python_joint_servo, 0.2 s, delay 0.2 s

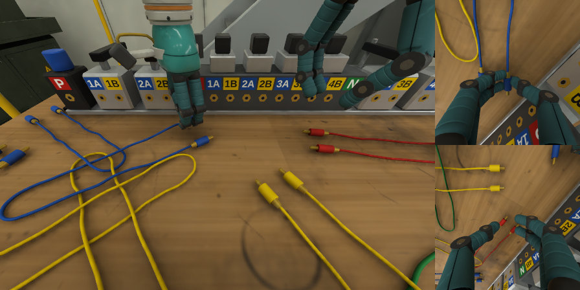R joints 94 61 -80 119 95 -81 44, 383 -146 121, -1 0 -100, 84 54 -1, 25, tips 0 -22 146, 12 20 147, -12 20 147. L joints 92 40 -87 94 90 -75 -76, 449 61 35, -1 1 -100, 86 52 0, 6, tips 0 13 144, 12 -9 146, -12 -11 146. Torso joints 483. Base. Head 0 43. Camera 191 0 203, 73 0 -68, 0 -100 0
right.servo_j([1.633, 1.069, -1.398, 2.069, 1.662, -1.417, 0.766])
right.gripper.move(0.025)
right.move_thumb(0.000, -0.022, 0.146)
right.move_index(0.012, 0.020, 0.147)
right.move_middle(-0.012, 0.020, 0.147)
left.servo_j([1.601, 0.695, -1.526, 1.646, 1.563, -1.304, -1.319])
left.gripper.move(0.006)
left.move_thumb(0.000, 0.013, 0.144)
left.move_index(0.012, -0.009, 0.146)
left.move_middle(-0.012, -0.011, 0.146)
torso.move(0.483)
base.move(0.000, 0.000, 0.000)
head.move(0.001, 0.751)

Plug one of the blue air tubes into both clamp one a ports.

right.servo_j([1.671, 0.792, -1.406, 1.906, 1.635, -1.429, 0.883])
right.gripper.move(0.026)
left.servo_j([1.653, 0.911, -1.495, 1.829, 1.634, -1.348, -1.067])
left.gripper.move(0.000)
left.move_thumb(0.000, -0.014, 0.129)
left.move_index(0.012, 0.011, 0.135)
left.move_middle(-0.012, 0.010, 0.135)
head.move(0.002, 0.750)
